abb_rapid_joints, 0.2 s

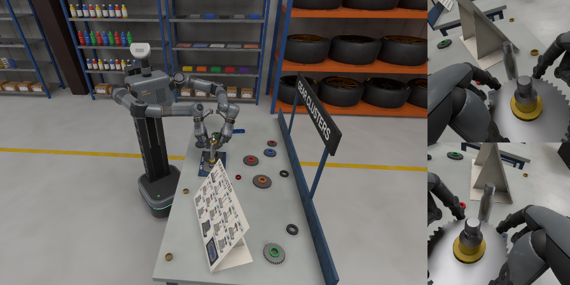R joints 91 19 -89 92 55 -90 150, 588 124 1008, 23 27 -94, 67 -74 -5, 54, tips 8 -1 123, 28 96 126, 6 44 64, -13 42 57. L joints 53 62 -47 89 97 -60 5, 642 191 1009, -24 -28 -93, -84 54 6, 57, tips 10 2 123, 28 -98 125, 6 -45 64, -13 -42 56. Torso joints 692. Base. Camera 1612 -554 1881, -66 47 -58, 58 81 0
T_ROB_R: MoveAbsJ [90.6,19.2,-89.5,91.7,54.8,-89.9,150.5], vmax, fine, tool0;
T_ROB_R: g_MoveTo 54.2;
T_ROB_R: Set_thumb [8.3,-0.6,123.4];
T_ROB_R: Set_index [28.0,95.7,125.7];
T_ROB_R: Set_middle [5.6,44.4,64.1];
T_ROB_R: Set_ring [-13.5,41.9,57.1];
T_ROB_L: MoveAbsJ [53.3,61.6,-46.6,89.2,97.2,-59.8,4.9], vmax, fine, tool0;
T_ROB_L: g_MoveTo 56.8;
T_ROB_L: Set_thumb [9.8,1.8,123.4];
T_ROB_L: Set_index [28.3,-98.3,125.3];
T_ROB_L: Set_middle [5.6,-44.7,63.8];
T_ROB_L: Set_ring [-13.5,-42.2,56.3];
Set_torso [691.7];
Set_base [0.0,0.0,0.0];

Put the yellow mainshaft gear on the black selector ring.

T_ROB_R: MoveAbsJ [88.4,17.5,-92.0,89.7,51.5,-86.7,151.6], vmax, fine, tool0;
T_ROB_R: g_MoveTo 39.6;
T_ROB_R: Set_thumb [17.6,17.3,125.2];
T_ROB_R: Set_index [27.0,78.6,127.0];
T_ROB_R: Set_middle [5.6,44.4,64.0];
T_ROB_R: Set_ring [-13.2,41.1,57.6];
T_ROB_L: MoveAbsJ [51.1,59.4,-47.5,88.4,96.4,-57.8,2.7], vmax, fine, tool0;
T_ROB_L: g_MoveTo 41.8;
T_ROB_L: Set_thumb [17.4,-16.4,125.3];
T_ROB_L: Set_index [27.2,-78.2,127.2];
T_ROB_L: Set_middle [5.6,-44.8,63.7];
T_ROB_L: Set_ring [-13.4,-42.2,56.2];
Set_torso [690.2];
